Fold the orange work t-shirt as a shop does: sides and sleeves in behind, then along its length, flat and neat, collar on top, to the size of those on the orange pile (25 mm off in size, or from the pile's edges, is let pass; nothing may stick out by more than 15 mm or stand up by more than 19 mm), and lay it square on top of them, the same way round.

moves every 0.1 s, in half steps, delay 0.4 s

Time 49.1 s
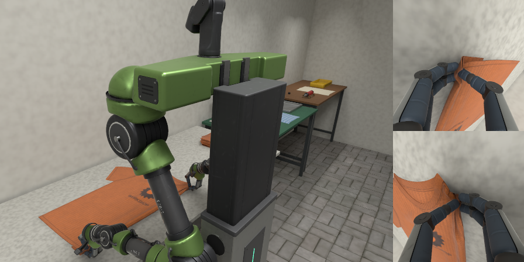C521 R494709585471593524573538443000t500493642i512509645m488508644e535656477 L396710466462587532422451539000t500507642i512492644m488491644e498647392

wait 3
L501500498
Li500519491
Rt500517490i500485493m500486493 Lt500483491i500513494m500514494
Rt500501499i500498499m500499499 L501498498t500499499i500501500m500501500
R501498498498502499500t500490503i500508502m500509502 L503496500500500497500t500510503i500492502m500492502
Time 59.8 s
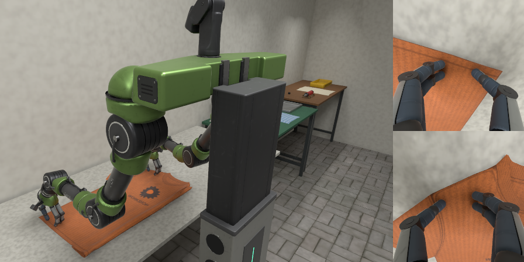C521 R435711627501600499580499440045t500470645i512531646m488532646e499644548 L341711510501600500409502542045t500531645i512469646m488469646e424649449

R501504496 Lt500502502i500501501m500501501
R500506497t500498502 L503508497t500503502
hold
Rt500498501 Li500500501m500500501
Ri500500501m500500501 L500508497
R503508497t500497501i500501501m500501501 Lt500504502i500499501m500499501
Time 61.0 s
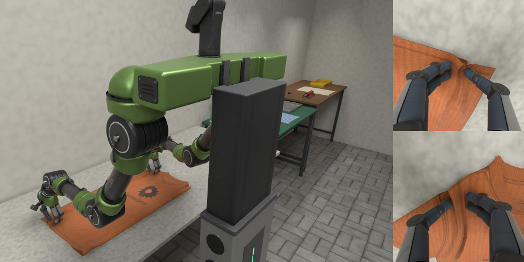C521 R436711627502600499580498440026t500479644i512522646m488522646e499644548 L342711510502600499409502542024t500520644i512478646m488478646e424648449

R501508496t500495501i500505501m500505501 L504508498t500507502
Rt500502500i500499500m500499500 Lt500499500i500501500m500501500
Rt500511498i500491499m500492499 Lt500489497i500509498m500509498
Rt500519495i500485497m500485497 L503510497t500480494i500516496m500516496
R503506497t500521492i500482495m500482495 Lt500479493i500517496m500517496
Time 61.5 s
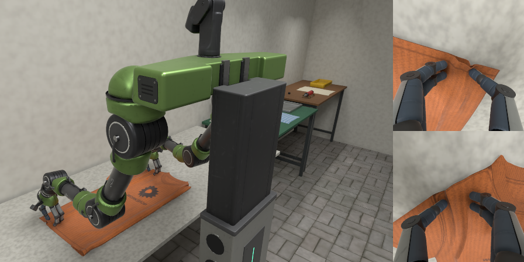C521 R435711627501600499580498440043t500469645i512530646m488529646e499644548 L341711510501600500409501542043t500530645i512469646m488469647e424648449

Rt500515495i500486497m500486497 Lt500484495i500515497m500515497
R503504497t500504500i500494500m500494500 L503504497t500494499i500507499m500507499
Rt500497504i500500502m500500502 L503504497t500501503i500502501m500502501
R503504497t500496504 Lt500504504i500499502m500499502
Rt500496503i500502502m500502502 L503506497t500505504i500498503m500498503
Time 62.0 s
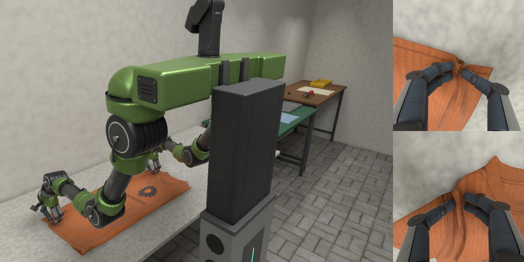C521 R435712627502600499580498440006t500490639i512513643m488513643e499644548 L342712510502600499409502542005t500509639i512486642m488486643e424649449

L503508497t500505503i500497502m500497502
R503508497t500497502i500502502 L503510497
Lt500504502i500497502m500497502
Rt500497501i500503501m500503501 Li500497502m500497502
Rt500494501i500506501m500506501 L503510497t500508503i500494502m500494502
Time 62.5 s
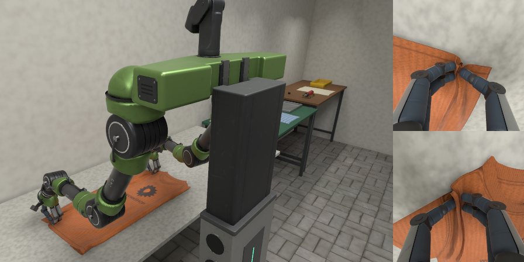C521 R435711627502600499580498440009t500486643i512513644m488513644e499644548 L342712510502600499409502542006t500511642i512488644m488488644e424648449

R503508497t500491502i500510502m500509502 Lt500511503i500491502m500491502
Rt500491502i500510502m500509502 L504510495t500512503i500490502m500490502
Rt500491502i500509502m500509502 L504510495t500512502i500490501m500491501
Rt500492502i500508502m500508502 L504510495t500512502i500492501m500492501
R503508497t500493501i500507501 Lt500511502i500493501m500493501
Rt500494501i500506501m500506501 L503510497t500509502
Rt500502500i500499500m500499500 Lt500499500i500501500m500501500
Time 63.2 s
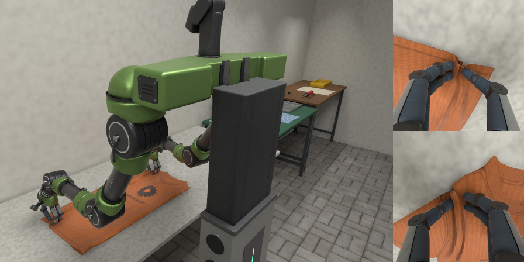C521 R435711627501600499580498440021t500481644i512518646m488519645e499644548 L341711510502600500409502542018t500517644i512482646m488482646e424648449

R503508497t500510497i500492498m500493498 L503510497t500488497i500510498m500510498
Rt500518494i500485496m500486496 Lt500477491i500518494m500519494
R503506497t500522491i500482494m500483494 L504508495t500474488i500521492m500521492
Rt500518492i500485495m500485495 L503504497t500481491i500516494m500517494
Rt500509497i500492498m500491498 L503502497t500493499i500508499m500508499
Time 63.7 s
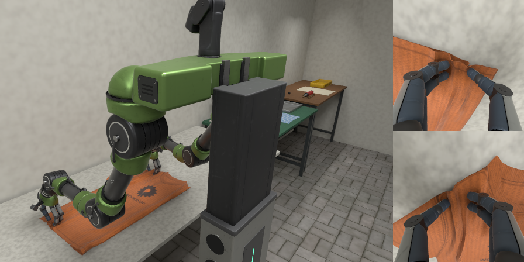C521 R435711627501600499580498440032t500475645i512524646m488524646e499644548 L341711510502600500409502542032t500524645i512475646m488475646e424648449

R503502497t500502500i500496500m500496500 L503504497t500499502i500503501m500503501
R503504497t500499502i500498501m500499501 Lt500502502i500501501m500501501
Rt500498502i500500501m500500501 L503508497t500503502i500500501m500500501
Rt500497502i500501501m500501501 Lt500504503i500498502m500499502
R501508498t500497502i500502502m500502502 Lt500505503i500497502m500497502
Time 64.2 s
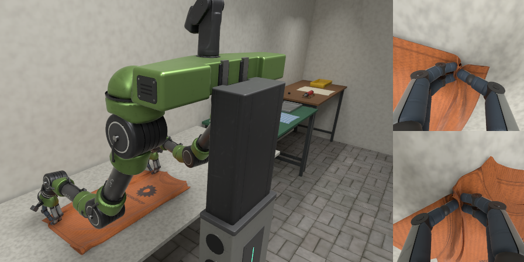C521 R436712627502600499580498440003t500492640i512511643m488512643e499644548 L342712510502600499409502542000t500506639i512490642m488490642e424649449

Rt500497502m500503502
Ri500503501 Lt500504503i500497502m500496502
R503508497t500497501i500504501m500504501 Lt500506503i500495502m500495502
Rt500496502i500505502m500505502 Lt500508503i500494502m500494502
Rt500495502i500505502 L503510497t500509503i500494502m500494502
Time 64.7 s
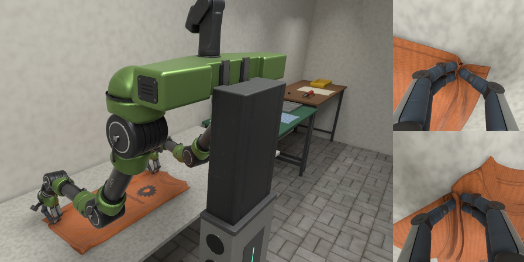C521 R435711627502600499580498440008t500487644i512512645m488512645e499644548 L342712510502600499409502542003t500509642i512489644m488489644e424648449

Rt500495502i500505502m500505502 L503510497t500510503i500494502m500494502
R502508494t500495501i500505502m500505502 L503510497t500510503i500494502m500494502
Rt500498501i500502502m500502502 L503510497t500507503i500497502m500497502
Ri500502501m500502501 L503508497t500504502i500498501m500498501
R503508497t500504499i500498500m500499500 Lt500497499i500503499m500503499
Rt500508497i500495498m500495498 Lt500492497i500507498m500507498
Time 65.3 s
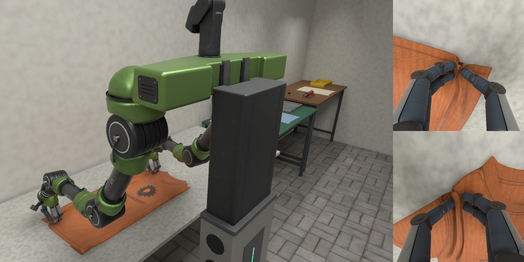C521 R435711627501600499580498440013t500484645i512514646m488515646e499644548 L342711510502600500409502542011t500514644i512485646m488485646e424648449

R503506497t500513495i500491497m500491497 Lt500487494i500511496m500511496
Rt500515493i500489496m500489496 Lt500483492i500514494m500514494
R503504497t500520489i500484493m500484493 Lt500480489i500517492m500517492
Rt500520489i500483493m500483493 L503506497i500515493
Ri500484493 Lt500483491i500515494m500515494
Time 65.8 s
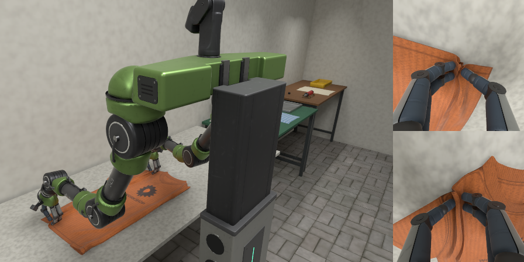C521 R436711627502600499580498440008t500487644i512512645m488513645e499644548 L341712510502600499409502542006t500511643i512488645m488488645e424648449

R501506498t500519490m500484493 Lm500514494
Ri500485493 L501508498t500485492i500514494
Rt500518491i500486494m500485494 Lt500486493i500513495m500513495
Li500512495m500512495
Rt500517491m500486494 Lt500487494m500511496
Rt500523486i500481491m500481491 Lt500480489i500518492m500517492
Rt500525485i500480490m500479490 Lt500479487i500519491m500518491
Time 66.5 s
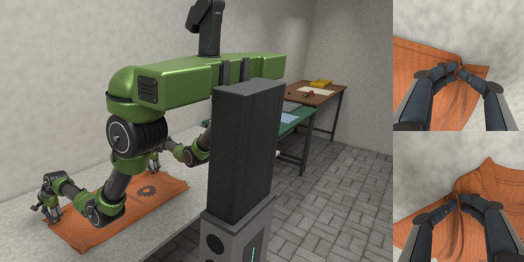C521 R436711627502600499580498440002t500491642i512509644m488510644e499644548 L342712510502600499409502542000t500506641i512491644m488492644e424648449

L503508497t500478486i500520490m500520490
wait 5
R503502497 L501502498
R503488497e497480500 L501490498e499482502
R501470498e497462500 L501472498e499464502
R501454498e497446503 L501456496e499448502
R503452497e497448503 L501454496e499450502
R503466497e496462505 L502466494e497464503
R503482497 L503482497
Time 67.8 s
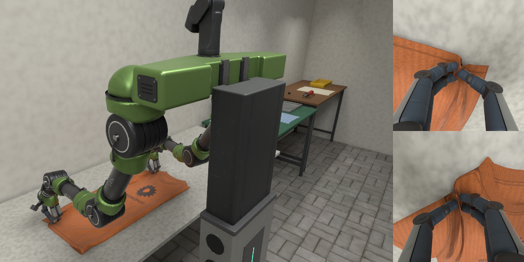C521 R436711627502600498580497440001t500491642i512509644m488510644e499644548 L342711510502600499409503542000t500506641i512492644m488492644e424648449

hold
hold
hold
hold
hold
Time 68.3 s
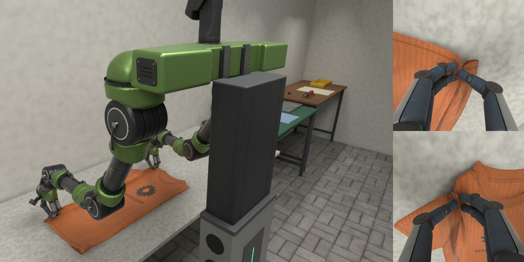C521 R436704627502600499580498440001t500491642i512509644m488510645e500635547 L342704509502600499409502542000t500506641i512492644m488493644e424640449

R504478495502500501500 L504478495500500503500
R505460494503500503500 L507456492502500504500
R511446491 L511442491503500505500
R516442487 L515438486502498504500i500520490
R520440486500498500500 L520440483
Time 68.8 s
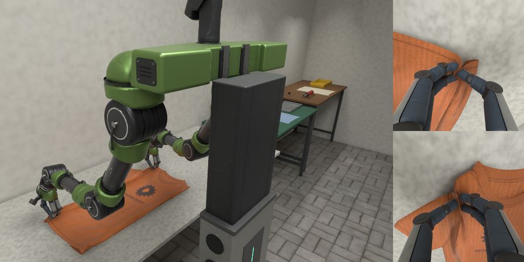C521 R436704627502600499580498440001t500491642i512509644m488510645e500635547 L342704509502600499409502542000t500506641i512492644m488493644e424640448

R522438484 L521438481500496500500
R524438481500496500500 L524440478
R525440480 L524440478498496499500
R527442478500496500500 L525442477
R527446478499496502500 L528446477500496500500
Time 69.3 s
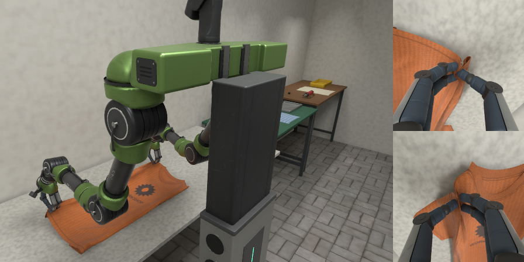C521 R438693625501600500580499440001t500491642i512509644m488510644e502638544 L344693507499600500409499542000t500506641i512492644m488493644e428642446

R527450478 L528452477
R525456480500496500500 L524458478500496500500
R520470486 L517472483
L509484492
L503494497
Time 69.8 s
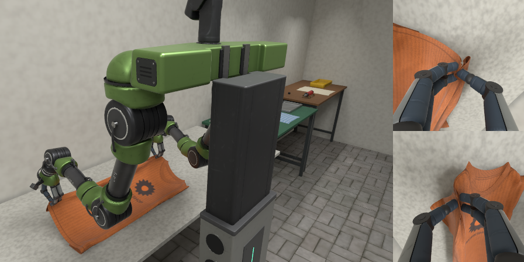C521 R443681621500600500582500442001t500491642i512509644m488510644e506641541 L349681503499600500408500539000t500506641i512492644m488493644e431644443

hold
hold
hold
hold
hold
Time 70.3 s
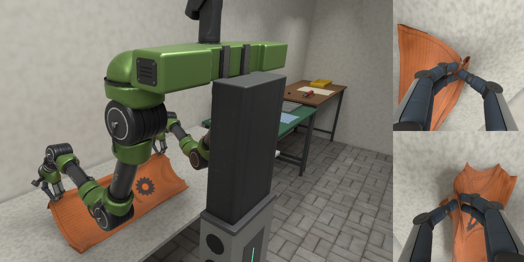C521 R446676619500600500583500444001t500491642i512509644m488510644e508642539 L352676501500600500407500538000t500506641i512492644m488493644e433645442

L503498497
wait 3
R511486491 L509486489
R523474483499498502500 L520474480
R534462473 L530464471501498498500
R540456469500496500500 L537458466501496498500
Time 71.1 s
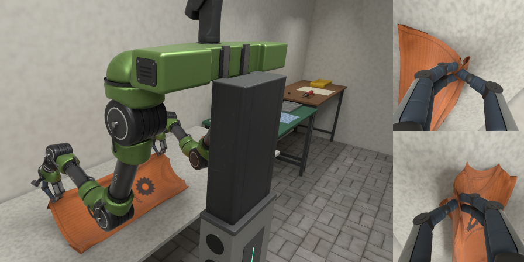C521 R446676619501600500583500444001t500491642i512509644m488510644e508642539 L352676501500600500407500538000t500506641i512492644m488493644e433645442

R544452464500496500500 L543454463
R550450461500496500500 L547450461500496500500
R555448458500496500500 L552450458498496499500
R558446455500496500500 L556448453498496499500
R560446452498494499500 L560448452498496499500
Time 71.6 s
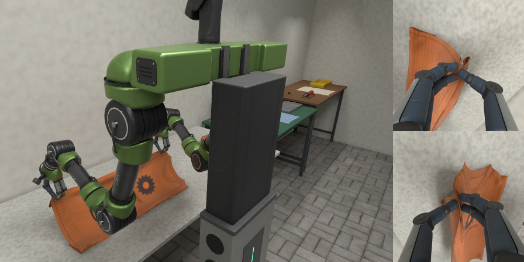C521 R452669614500600500584500445001t500491642i512509644m488510644e511644536 L358669496500600501407500537000t500506641i512492644m488493644e437647439

R563448449 L562448450500494500500
R563452449498496499500 L563452449
R564456447500496500500 L563456449500496500500
R564462450498496499500 L563462449498496499500
R562466450 L562468450
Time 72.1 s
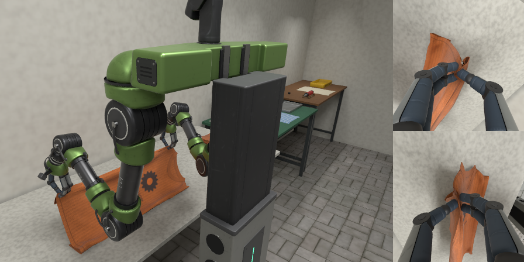C521 R463660606500600500585500447001t500491642i512509644m488510644e515646532 L368660487500600500406500534000t500506641i512492644m488493644e441649435

R559472453497496497500 L557472452497498497500
R555478455495498496500 L554478456497498495500
R551482459495498496500 L548482460497498495500
R543486466 L542486467497498495500
R530490478498498496500 L528492477
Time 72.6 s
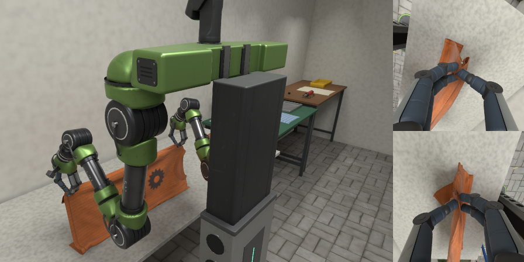C521 R477651595500600500587500450001t500491642i512509644m488510645e521649525 L382651476500600500405500531000t500506641i512492644m488493644e450651428

hold
hold
R501498498500500500500
hold
hold
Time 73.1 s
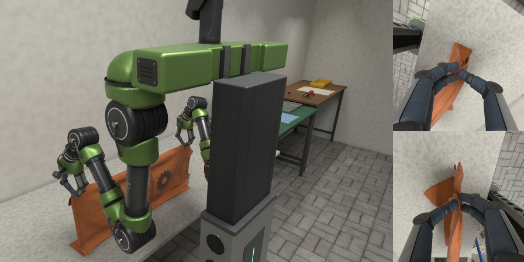C521 R485648588502600498587497451001t500491642i512509644m488510645e524650522 L390648470503600498405503530000t500506641i512492644m488493644e453651426

hold
hold
hold
hold
hold
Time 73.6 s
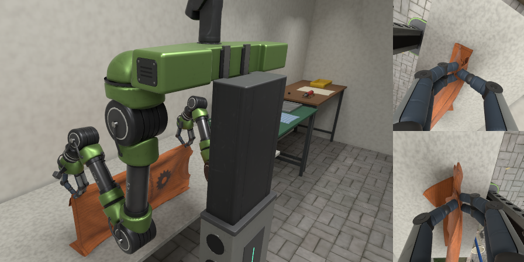C521 R485648588503600498587496451001t500491642i512509644m488510645e524650522 L390648470503600498405504530000t500506641i512492644m488493644e453651425

hold
hold
hold
hold
hold
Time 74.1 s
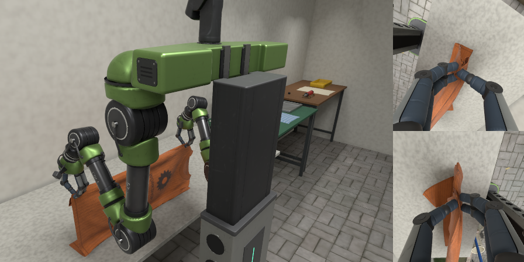C521 R485648588503600498587496451001t500491642i512509644m488510645e524650522 L390648470503600498405504530000t500506641i512492644m488493644e453651426

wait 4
R505508494 L505506494
R509516492498502499500 L509514492497502500500
R512524489497502497500 L513522491497502497500
R515526489497502497500 L515526489497502497500
R512528489497502497500 L512528489497502497500
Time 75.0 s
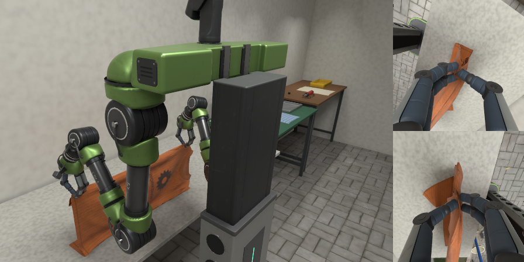C521 R485648588503600498587497451001t500491642i512509644m488510645e524650522 L390648470503600498405504530000t500506641i512492644m488493644e453651426

R511530491498502496500 L508530491495502496500
R507534495497502495500 L507534492
R503536497497500495500 L504538495497500495500
R501540498497500495500 L501540498497500495500
R500542500497500495500 L498542499497500495500
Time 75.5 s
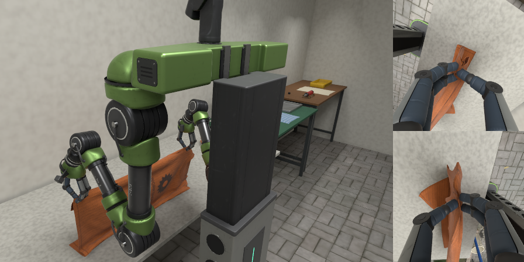C521 R487653587504600496586494450001t500491642i512509644m488510645e525651518 L392653469504600496405505531000t500506641i512492644m488493644e457652422

R497536503 L496536502497500495500
R492528506497500497500 L493530505
R484520513497500497500 L484520513497502497500
R475514520498502499500 L473514519
R468510525500502497500 L465510525498502499500
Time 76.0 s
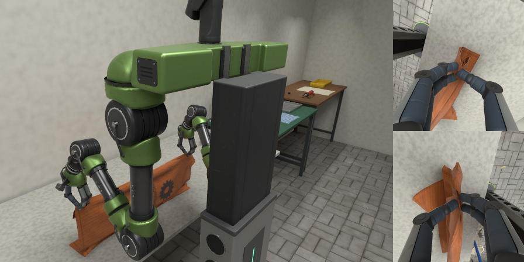C521 R488661586508599493586490450001t500491642i512509644m488510645e527651514 L393661468508599493405510531000t500506641i512492644m488493644e460652420

R464508527 L464510527498502499500
R466508527498502499500 L466508527
R469506524 L469506524500502500500
R473506522500504500500 L472506520501502498500
R475506520 L473506519501502498500
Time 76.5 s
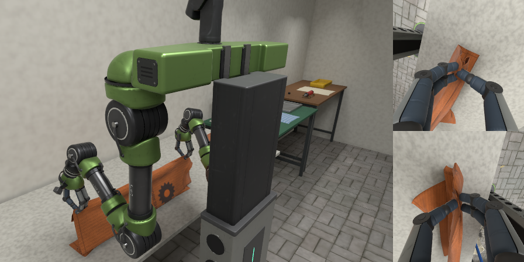C521 R484666589510599492585487449001t500491642i512509644m488510645e525651517 L389666471510599491406513532000t500506641i512492644m488493644e457652422

R476506519501502498500 L476506519
R476504519 L476506519500502500500
R477504517 L478504516
R480502514500500500500 L481504513498502499500
R488502508 L488502508
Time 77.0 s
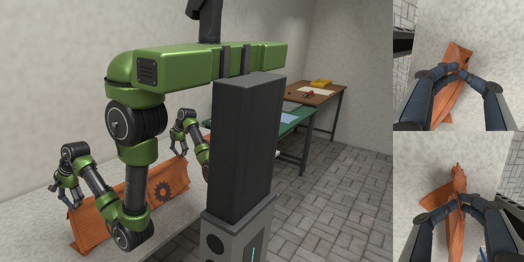C521 R477668595511599491584486448001t500491642i512509644m488510645e522649522 L382668476512599491407514533000t500505641i512492644m488493644e451651427

hold
hold
R501498498500500500500
L501498498
hold
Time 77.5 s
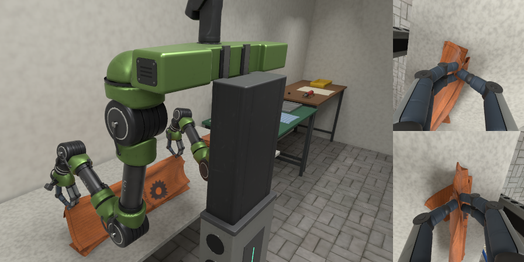C521 R472669598512599490584485447001t500491642i512509644m488510645e519648526 L378669480512599490407515534000t500505641i512492644m488493644e447650431

hold
hold
hold
hold
hold
hold
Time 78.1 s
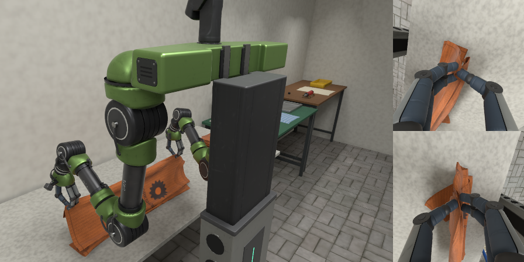C521 R472669599512599490584485447001t500491642i512509644m488510645e519648526 L377669480512599490407515534000t500505641i512492644m488493644e447650431

hold
R497506503500502500500 L496506502
R493514508500502497500 L492516506
R490522512 L488522511
R487524512 L485526511500502500500
R483526514498502499500 L483526514
R480526514 L480526514501502498500
R478526516498502499500 L478526516500502497500
R477526517500502497500 L474526517
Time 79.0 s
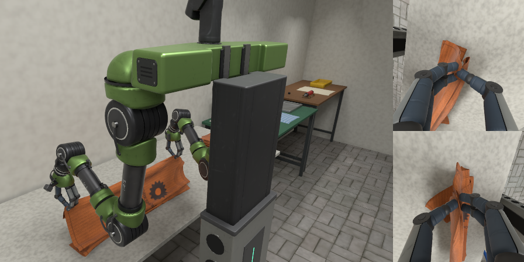C521 R471671600513599490583484447001t500491642i512509644m488510645e518648527 L376671481512599490407515534000t500505641i512492644m488493644e446650431

R473524522500502497500 L472524520498502499500
R471522525500502497500 L470522522498502499500
R468522525498502499500i500479490 L468522525497502497500
R468520525497502497500 L468522525498502496500
R468524525498502496500 L468524525
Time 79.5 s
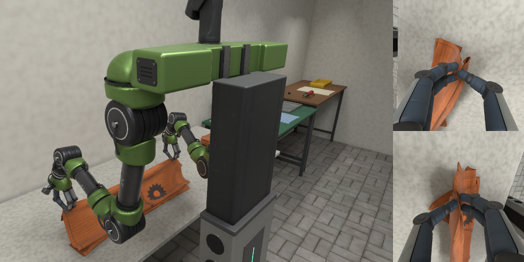C521 R467677603514598489582482446001t500492642i512509644m488510645e516647530 L372677485514598489408517535000t500505641i512492644m488493644e443649433

R469526524498502496500 L469526524500502497500
R470532522500504497500m500478489 L470530522500504497500
R473534519500504497500 L472534520498504496500
R475536520500504497500 L473536519497504497500
R475538520500504497500 L473538519497504497500
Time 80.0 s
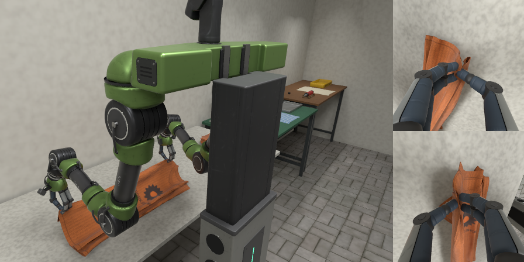C521 R460682609516598487581479445001t500492642i512509644m488510645e511644535 L365682490516598488409519536000t500505641i512492644m488493644e437647438

R473536522500504497500 L472536520498504499500
R473536522 L472536520500504497500
R473532522500502497500 L470534522500504497500
R472532520497502497500 L472532520
R470528522497502497500 L470530522500502497500
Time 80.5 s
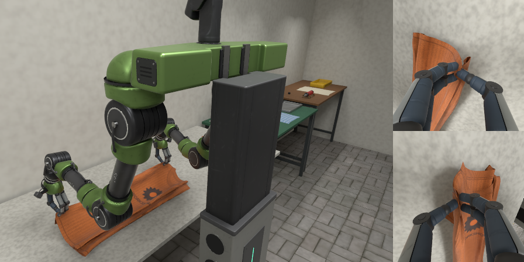C521 R454690614519597485579476443001t500491642i512509645m488510645e506641540 L359690495518597485410523538000t500505641i512492644m488493644e431644443

R470528522 L470526522
R472524523500502497500 L470524522498502499500
R473520522 L472520520498502499500
R473516522500502497500 L473518522498502499500
R473516522 L473516522
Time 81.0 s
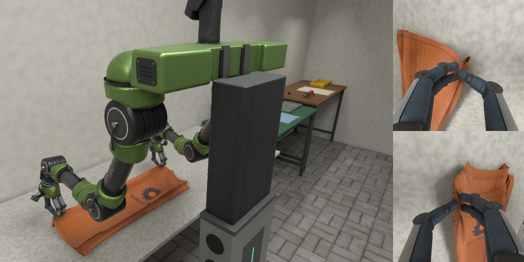C521 R448697618521596483577473442001t500492642i512509645m488510645e500636547 L353697500520597484412525540000t500505641i512492644m488493644e425640448

R473514522 L475514520500502497500
R475512520500502500500 L473510519
R476508519 L474508517
R480506514501502498500 L478506516
R485502508 L487504509
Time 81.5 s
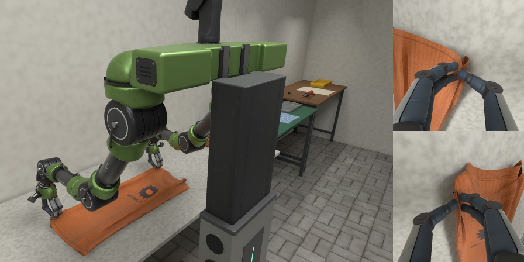C521 R442702623523596482576471441001t500492642i512509645m488510645e494628555 L346702505522596483413527541000t500505641i512492644m488493644e417635454

hold
hold
hold
hold
hold
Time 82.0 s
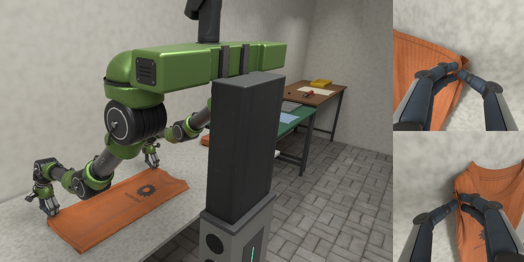C521 R436705628523595481575470441001t500492642i512509645m488510645e487618562 L341704509523596482413528541000t500505641i512492644m488493644e411628459

L501498498
hold
R504496495
hold
hold
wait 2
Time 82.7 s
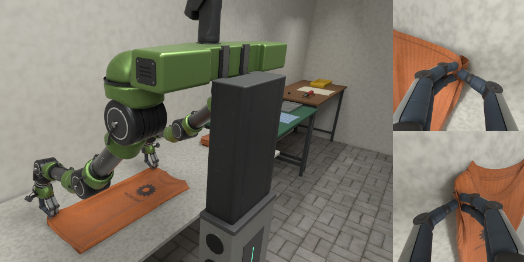C521 R436705628523596482575470440001t500492642i512509645m488510645e486617562 L341704509523596483413528541000t500505641i512492644m488493644e410628459

R503496497
B506500500
B514500500
B517500500
B512500500
hold
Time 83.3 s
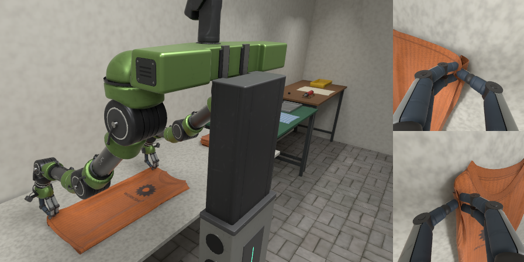C521 R436705628523596482575470440001t500492642i512509645m488510645e487618562 L341704509523596483413528541000t500505641i512492644m488493644e410628459

hold
hold
hold
hold
hold
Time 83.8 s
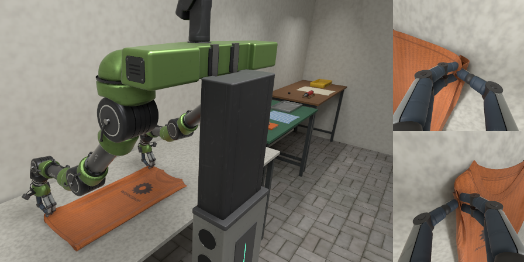C521 R431706632524595481574470441001t500492642i512509645m488510645e482618566 L335705514523596482413528541000t500505641i512492644m488493644e406628463

hold
hold
hold
hold
hold
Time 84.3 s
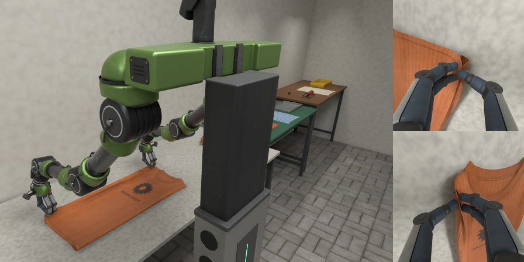C521 R432705631523595482575470440001t500492642i512509645m488510645e482618566 L336705513523596482413528541000t500505641i512492644m488493644e406627463

hold
hold
hold
R501500498 L501502498
R500502497502500501500 L500506500
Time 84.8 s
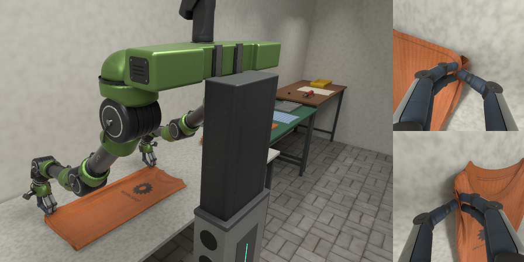C521 R432705631523596482575470440001t500492642i512509645m488510645e482618565 L337704513523596483413528541000t500505641i512492644m488493644e406628463

R497506500503500503500 L497510503
R494510500502500504500 L495514503
R495512503502500504500 L493514505
R495512503502500504500 L493514505
R496510502 L496514505498502499500
